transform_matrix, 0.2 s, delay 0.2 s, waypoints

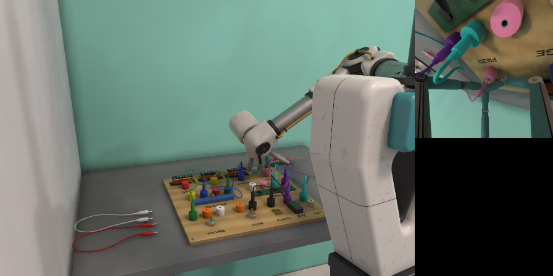R 650 -269 30, 34 -62 -71, 87 49 -1, 5, tips 0 -12 164, 4 6 165, -5 6 165. Base. Camera -262 416 516, 86 -40 -31, -43 -90 -1
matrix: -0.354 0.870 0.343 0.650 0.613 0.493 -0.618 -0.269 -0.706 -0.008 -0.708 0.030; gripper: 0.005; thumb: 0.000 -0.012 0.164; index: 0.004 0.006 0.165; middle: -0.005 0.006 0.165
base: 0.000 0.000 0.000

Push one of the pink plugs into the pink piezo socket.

matrix: -0.354 0.870 0.343 0.646 0.620 0.493 -0.610 -0.263 -0.700 -0.003 -0.714 0.030; gripper: 0.002; thumb: 0.000 0.003 0.157; index: -0.009 -0.005 0.156; middle: 0.008 -0.005 0.156
